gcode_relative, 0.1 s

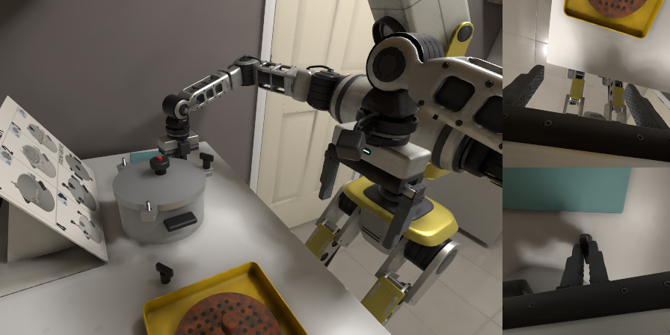R 396 -438 42, 0 0 -100, -99 -11 0, 9. L 320 130 254, 0 0 -100, 0 -100 0, 110. Base. Camera 638 317 501, -49 -72 -49, -85 52 7

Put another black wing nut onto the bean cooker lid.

T1 G91 G1 X0.0 Y0.0 Z7.0 A0.0 B0.0 C0.0 S0.0
